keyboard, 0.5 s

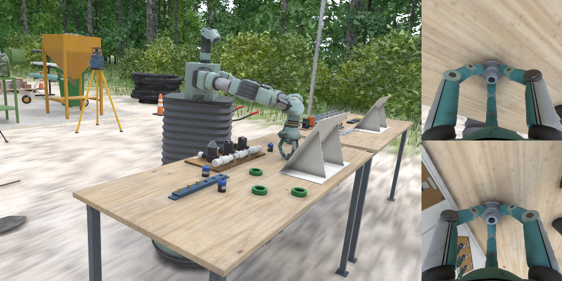R 428 460 1641, 0 100 0, -14 0 99, 32, tips 0 -24 145, 21 12 146, -21 12 146. L 516 460 1982, 0 100 0, 42 0 -91, 32, tips 0 23 146, 21 -13 146, -21 -13 147. Base. Camera 484, 1 24 97, 100 -6 0

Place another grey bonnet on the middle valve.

R> a26 r32 s4 x15 L> x15
